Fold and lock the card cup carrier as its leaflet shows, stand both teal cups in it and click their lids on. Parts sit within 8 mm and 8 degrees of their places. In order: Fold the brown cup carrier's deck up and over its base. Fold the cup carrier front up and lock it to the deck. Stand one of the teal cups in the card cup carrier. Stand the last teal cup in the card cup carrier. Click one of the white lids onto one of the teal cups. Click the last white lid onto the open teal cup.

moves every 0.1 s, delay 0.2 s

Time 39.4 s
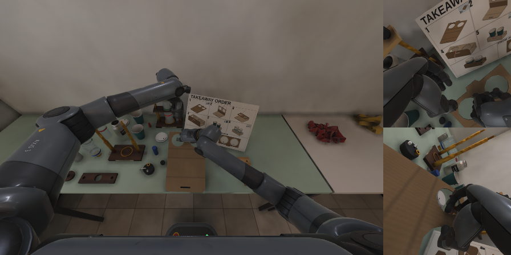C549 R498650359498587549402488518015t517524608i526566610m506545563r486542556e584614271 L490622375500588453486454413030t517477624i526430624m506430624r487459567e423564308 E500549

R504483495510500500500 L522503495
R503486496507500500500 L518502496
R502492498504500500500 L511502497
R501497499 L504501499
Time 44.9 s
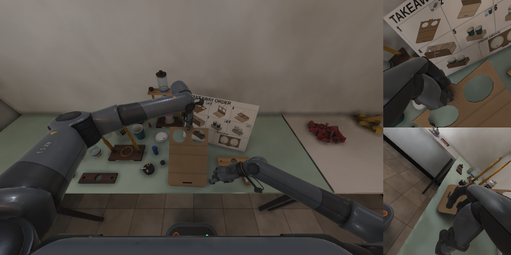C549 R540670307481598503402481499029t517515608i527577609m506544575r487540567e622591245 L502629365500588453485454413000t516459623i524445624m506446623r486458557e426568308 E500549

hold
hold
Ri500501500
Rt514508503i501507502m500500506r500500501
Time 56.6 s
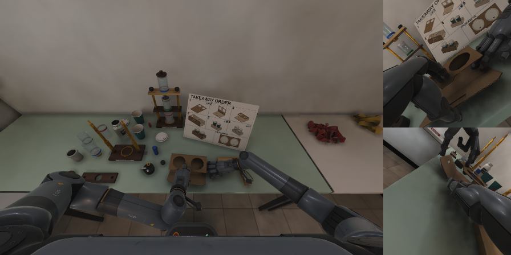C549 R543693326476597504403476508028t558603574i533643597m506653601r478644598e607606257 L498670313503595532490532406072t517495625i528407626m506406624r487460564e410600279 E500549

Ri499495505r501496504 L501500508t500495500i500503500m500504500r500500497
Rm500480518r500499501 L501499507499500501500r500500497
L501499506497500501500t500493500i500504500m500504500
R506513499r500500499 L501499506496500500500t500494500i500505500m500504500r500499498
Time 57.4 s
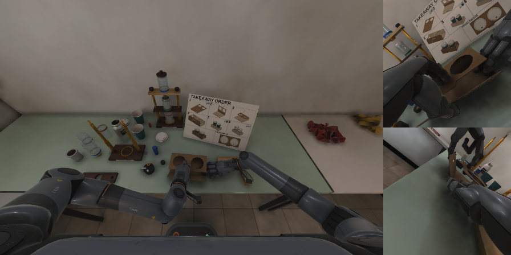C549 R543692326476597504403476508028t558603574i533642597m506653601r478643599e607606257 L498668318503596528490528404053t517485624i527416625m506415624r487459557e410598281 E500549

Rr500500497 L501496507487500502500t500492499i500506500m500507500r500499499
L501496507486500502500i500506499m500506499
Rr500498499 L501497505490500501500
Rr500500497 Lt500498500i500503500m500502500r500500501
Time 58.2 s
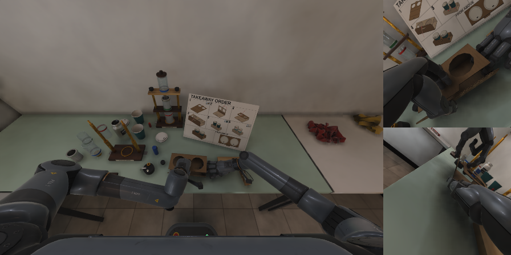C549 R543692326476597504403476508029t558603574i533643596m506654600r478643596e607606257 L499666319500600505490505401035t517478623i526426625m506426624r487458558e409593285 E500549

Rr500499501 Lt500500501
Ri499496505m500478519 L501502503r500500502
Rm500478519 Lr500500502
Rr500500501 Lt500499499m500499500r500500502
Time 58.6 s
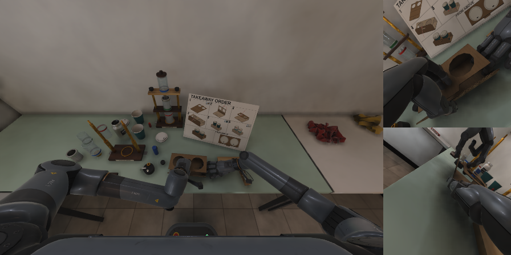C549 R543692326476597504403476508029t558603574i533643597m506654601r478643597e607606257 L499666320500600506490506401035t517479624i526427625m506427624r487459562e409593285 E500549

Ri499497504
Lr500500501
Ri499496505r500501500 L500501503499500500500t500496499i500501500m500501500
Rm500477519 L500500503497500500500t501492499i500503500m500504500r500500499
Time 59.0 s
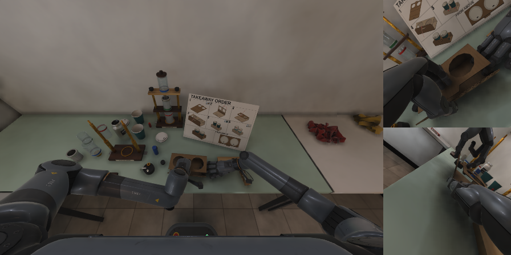C549 R543692326476597504403476508029t558603574i533643597m506654601r478644597e607606257 L499666320500600506490506401036t517480623i526427625m506426624r487459564e409593285 E500549

L500499504496500500500t501489498i500504499m500505499r500500497
Ri499496504r500499501 L501499505496500501500
Ri499496504 L501499506496500501500t500491498i500504499m500504499r500500497e502494507
Ri499497503 L501499507496500500500t500494499r500500497
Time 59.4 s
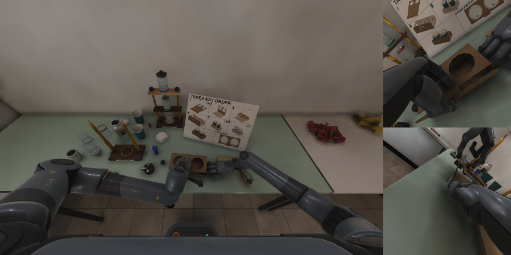C549 R543692326476597504403476508028t558603574i533643597m506653601r478645597e607606257 L499666320500600502490502401027t517474623i526430624m506430624r487459562e409593286 E500549

L501499507495500500500t500495499i500502500
L501500507495500501500t501495499i500502500m500502500r500499497
Ri500497501 L501500507494500501500
L501500507493500501500t500495499i500501500m500502500r500499498
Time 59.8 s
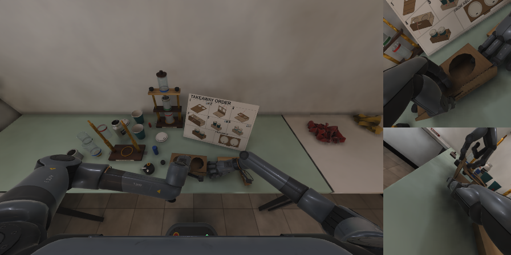C549 R543692326476597504403475508028t558603574i533642598m506653602r478644597e607606257 L499666322500600495490495401019t517470622i525434623m506433623r487459559e409591288 E500549

Ri500498500 L501500506494500501500t500495499i500501500m500502500r500499499
Ri499496502r500501499
Lt501495499
Ri500497502r500499500 Lt501494499i500501500m500501500
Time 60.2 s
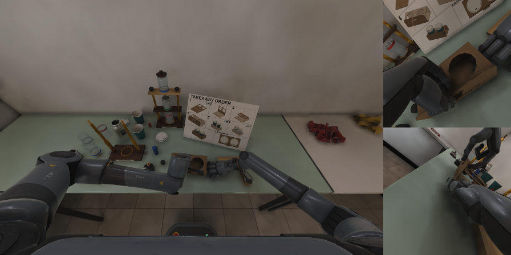C549 R543693326476597504403476508028t558603574i533642596m506653601r478645597e607606257 L499665323498599487490487401016t517468622i525437623m506436623r486458557e410589290 E500549

Ri500499501r500500499
R503507500498500495500i500498503r500499500 L500502502t500495499
R495496500498499500500 L500503500t500501500i500497501m500498501r500501504
R492491500499499503500 L500504499t500507501i501494501m500494501r500502508
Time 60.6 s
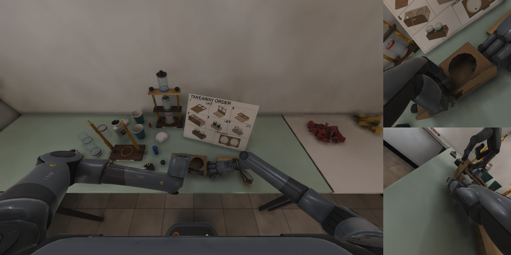C549 R543692326476597504403476508028t558603574i533641595m506653601r478645596e607606257 L499665323498599487490487401014t517468622i525437623m506437623r486457557e410589290 E500549

R497495499i500500502m500481514 Lt500509502i501492502m500493502r500500507
R506498499i500501500r500499501 Lt500508501i501491502r500500506
R513498498m500492506r500500501 Lt500504500i501490502m500495501r500501503
R519499498i500503498m500496503 Li501491502m500496501
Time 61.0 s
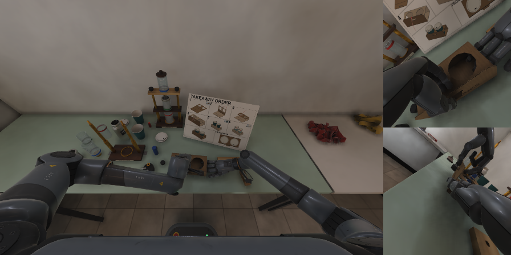C549 R541689325471596503405471508020t558603574i533640599m506640613r478642598e607606255 L499665323498599487490487401023t517474624i525436623m506433624r487459564e410589289 E500549

R524499498m500500501r500502499
R527496498m500502499 L499500499t500504500i501487501m500493501
R526493498i500500499m500503497 L499491498t500507501i502482501m500489501
R522486498m500511490 L499483496t500504500i501487500m500495500
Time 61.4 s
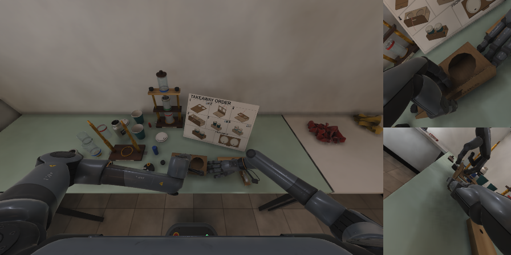C549 R549688325472596503404472508021t558603574i533643596m506638616r478644598e610604254 L499665323498599488489487401029t517477623i525432624m506429624r487460566e410589289 E500549

R518477498m500512488 L499478495t500507500m500495499e496490504
R515467498i500499500m500510491e518479493 L499473494t500511500i500496500m500492500e495488505
R512461497m500505494e519476493 L500468494t500516500i501492500m500486500e495487504
R508461499i500499500e516477493 L500466494t500518500i501487500m500484500e495487504
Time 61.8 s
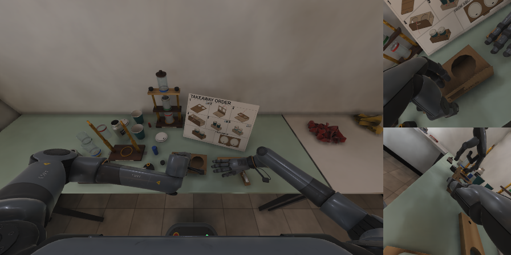C549 R558680323473596503404473508025t558603574i533641599m506649605r478645597e615599250 L498657321498599487490487401049t517484624i527416625m506421625r487460566e408587289 E500549

R504468499i500504495 L499470495t500516500i501486500m500485500
R502478499m500501499 L500480496
L500491498
R500498500 L500498500
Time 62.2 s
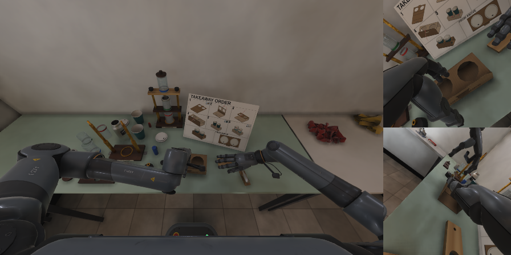C549 R561665323473596503404473508026t558603574i533638602m506652601r478645597e622590247 L498644318498599487490487401087t517505624i528401625m506402625r487460566e405581291 E500549

hold
hold
Ri500499500
Ri500503496
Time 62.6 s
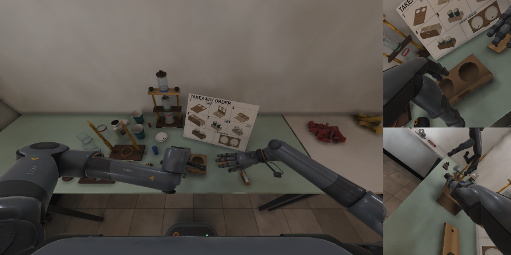C549 R561663323473596503404473508027t558603574i533640600m506653601r478645597e623588246 L498643318498599487490487401091t517507624i529399625m506399625r487460566e405581291 E500549

L499500498
hold
L500500499
hold
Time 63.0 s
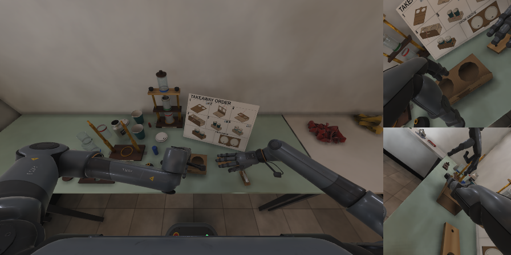C549 R561664323473596503404473508027t558603574i533640600m506653601r478645597e623589247 L498643318498599487490487401091t517507624i529399625m506399625r487460566e405581291 E500549

Ri500499500
Ri500503496 Lt500502499i500498499m500498499
L494501507500497500500m500497499
L487503518501494501500m500498500
L479506530502490501500i500499500m500499500
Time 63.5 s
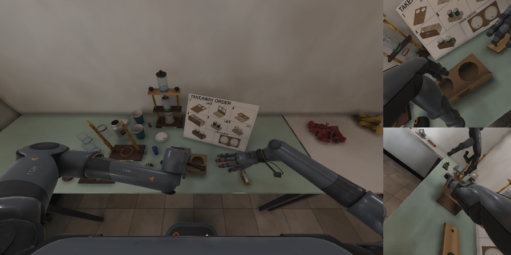C549 R561664323473596503404473508026t558603574i533639601m506653601r478645597e623589247 L498643318498599487490487401093t517508623i529398625m506398625r487460566e405581291 E500549

Ri500499500 L474508539503486500500t500501500e494495497
Ri500503496 L470509543503484501500e495495499
L469508545503484501500e498497500
L469508546503484501500e500499500
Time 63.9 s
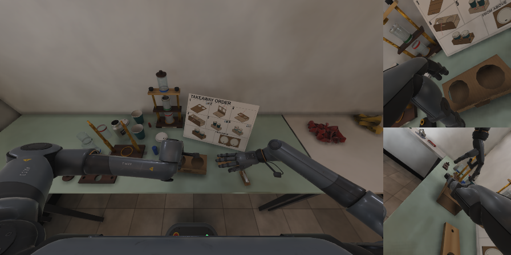C549 R561664323473596503404473508026t558603574i533638602m506653601r478645597e623589247 L489646332499599490507490401096t517510623i529397624m506397624r487460566e403579290 E500549

L468508546504484501500e503500502
L469509545504484501500e505501504
Ri500499500 L469509546504484501500e508502506
L469509545503483501500e511503508
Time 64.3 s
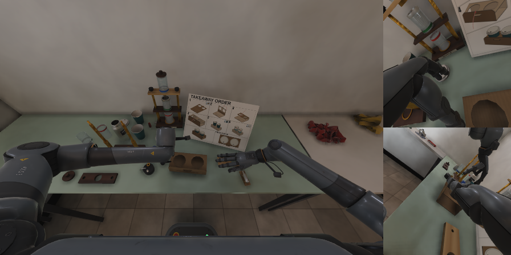C549 R561664323473596503404473508027t558603574i533640600m506653601r478645597e623589247 L475650352500600493531494405096t517510623i529397624m506397624r487460566e403578290 E500549

Ri500503496 L470509544503483501500
L470508545504484501500
L470509544504485501500
L475512537503487501500
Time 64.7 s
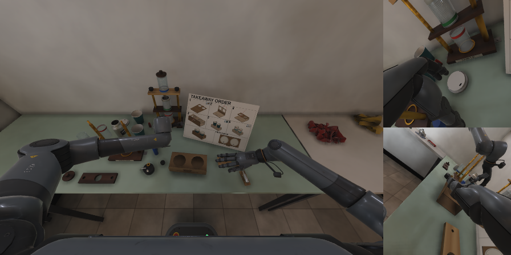C549 R561664323473596503404473508026t558603574i533638602m506653601r478645597e623589247 L462653372500600497554498416096t517510623i529397624m506397624r487460566e407580293 E500549

L482516527502490501500
L490521514e516507506
L497524505e511507502
Ri500499500 L500517500501500500500
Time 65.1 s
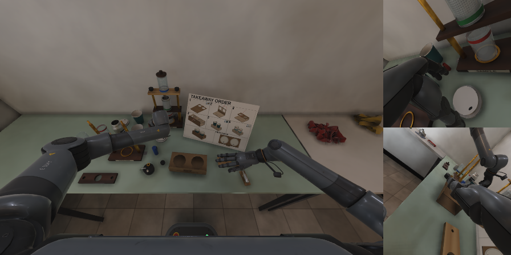C549 R562664323473596503404473508027t558603574i533640600m506653601r478645597e623589246 L452659386499600500568501426096t517510623i529397624m506397624r487460566e416583297 E500549

Ri500503496
hold
hold
L502510499
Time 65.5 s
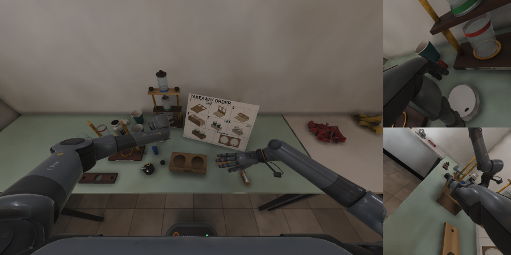C549 R562663323473596503404473508026t558603574i533639602m506653601r478645597e623589247 L452665387499600501568502426096t517510623i529397624m506397624r487460566e419585298 E500549

L503520499
Ri500499500 L503523499501500501500
Ri500503496 L501520500
L500518500
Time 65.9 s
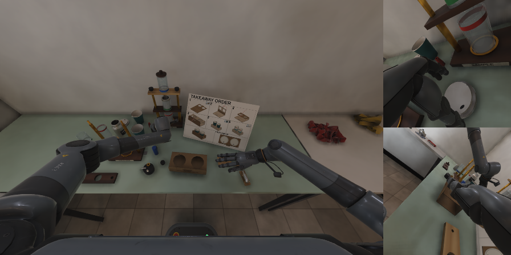C549 R562663323473596503404473508027t558603574i533640600m506653601r478645597e623589247 L453670387499600501568502426096t517510623i529397624m506397624r487460566e421587298 E500549

L500516500
L500511499
hold
Ri500499500 L500500500
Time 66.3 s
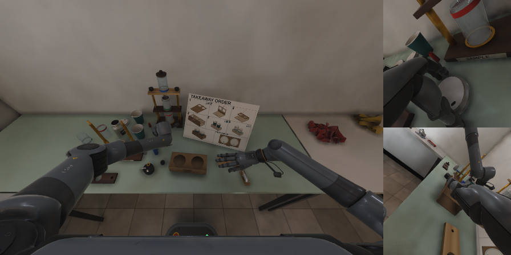C549 R561663323473596503404473508027t558603574i533640600m506653601r478645597e623589247 L453678387498600502568503426096t517510623i529397624m506397624r487460566e426591297 E500549

Ri500503496
hold
hold
hold
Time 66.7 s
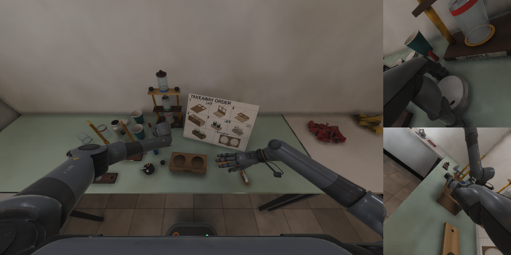C549 R562663323473596503404473508026t558603574i533639601m506653601r478645597e623589247 L453678387498600502568503426096t517510623i529397624m506397624r487460566e426592297 E500549

Ri500499500 L500500501499500499500
Lt500492501i499506500m500505500
Ri500503496
Li500505500m500505500
Lt500496500i500505500m500505500
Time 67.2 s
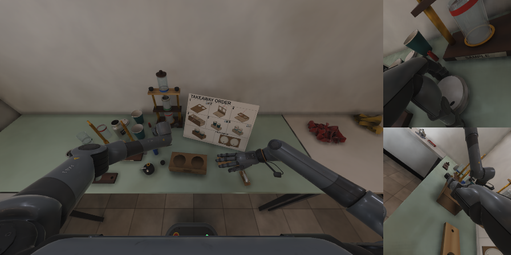C549 R561663323473596503404473508026t558603574i533637603m506653601r478645597e623589247 L453678387499600501568502426093t517508623i529399625m506398624r487460566e426592297 E500549

Lt500496500i499506500m500505500
Lt500498500i500502500m500505500
Lt500501500i500499500m500505500
Lt500497500i500502500m500501500
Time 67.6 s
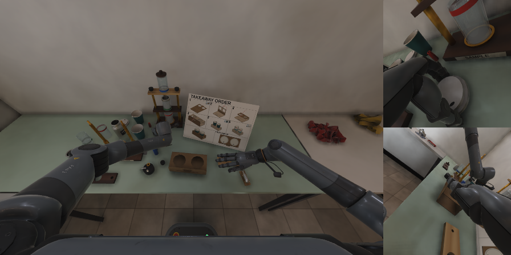C549 R561663323473596503404473508027t558603574i533640601m506653601r478645597e623589247 L453678387499600501568502426080t517502624i528405625m506405624r487460566e426592297 E500549

Lt500492501i500505501m500502500r500500499
L500501500t500488501i500506501m500503500r500500497
Lt501490501
Lr500500497
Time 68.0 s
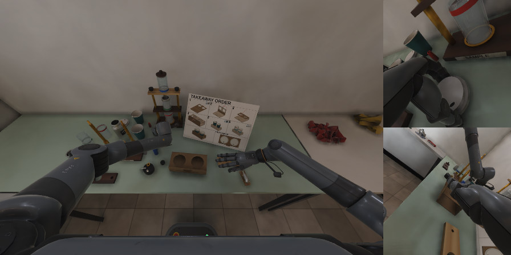C549 R561663323473596503404473508027t558603574i533640600m506653601r478645597e623589247 L453678387499600501568502426079t517502623i528406624m506406624r487460566e426592297 E500549

Lr500500497
Lr500500497
Lr500500497
hold
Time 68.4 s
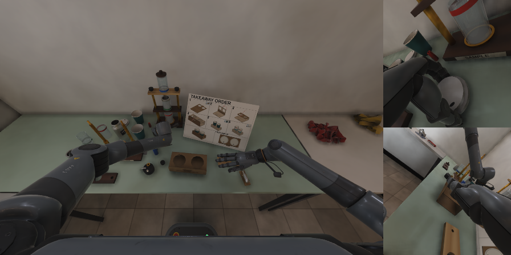C549 R561663323473596503404473508027t558603574i533640600m506653601r478645597e623589247 L453678387499600501568501426078t516502623i528406625m506406624r487460562e427592297 E500549

Ri500499500 L499501500r500499497
Rt503498502i500498502m500500501
Rt519481512i499491508m500494507r501492507
Rt521453530i498482514m500479516r505452523 Lr500499499
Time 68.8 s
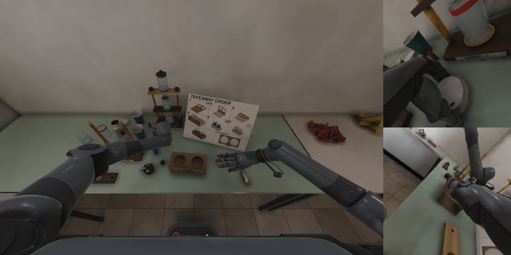C549 R561663323473596503404473508026t558603574i533638602m506653601r478645597e623589247 L453678387499600501568501426078t517502623i528406625m506406624r487459558e426592297 E500549

Rt500425544i497478515m500468520r508410504
Rt457410539i498479512m500462515r507410465
Rt441426521r504446448
Rt453457504
